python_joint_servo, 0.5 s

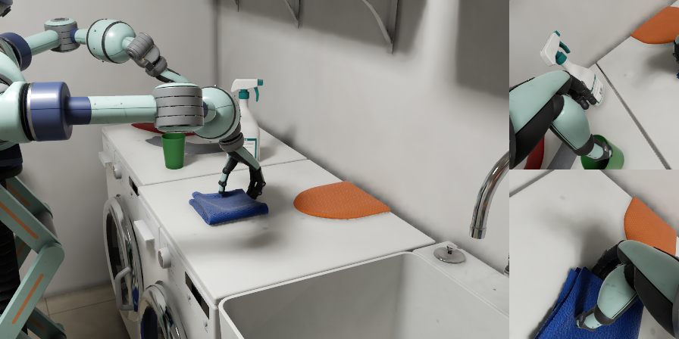R joints 92 18 -111 77 -104 60 -114, 628 -61 34, -27 0 -96, 96 0 -27, 70, tips 15 4 125, 21 89 125, 4 90 126, -13 90 122. L joints 98 52 -94 116 61 -73 67, 561 194 190, 1 0 -100, -100 4 -1, 70, tips 15 -4 124, 21 -89 126, 4 -89 125, -12 -90 121. Torso joints 418. Camera 66 -1330 656, 40 83 -37, 90 -43 2
right.servo_j([1.607, 0.320, -1.940, 1.338, -1.819, 1.042, -1.994])
right.gripper.move(0.070)
right.move_thumb(0.015, 0.004, 0.125)
right.move_index(0.021, 0.089, 0.125)
right.move_middle(0.004, 0.090, 0.126)
right.move_ring(-0.013, 0.090, 0.122)
left.servo_j([1.714, 0.912, -1.646, 2.033, 1.058, -1.271, 1.173])
left.gripper.move(0.070)
left.move_thumb(0.015, -0.004, 0.124)
left.move_index(0.021, -0.089, 0.126)
left.move_middle(0.004, -0.089, 0.125)
left.move_ring(-0.012, -0.090, 0.121)
torso.move(0.418)

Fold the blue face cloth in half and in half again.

right.servo_j([1.613, 0.319, -1.944, 1.382, -1.836, 1.052, -1.948])
right.move_thumb(0.015, 0.005, 0.124)
left.move_index(0.021, -0.088, 0.126)
left.move_middle(0.004, -0.088, 0.125)
